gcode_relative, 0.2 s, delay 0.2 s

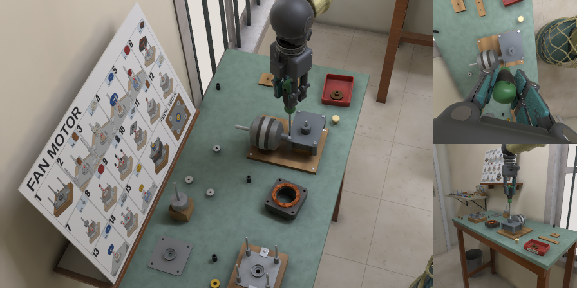R 681 -72 255, 1 -1 -100, -88 48 -1, 31. Camera 446 786 1278, 27 -53 -80, -93 -34 -9

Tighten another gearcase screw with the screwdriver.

G91 G1 X0.8 Y-0.3 Z0.2 A0.0 B0.1 C21.9 S20.0
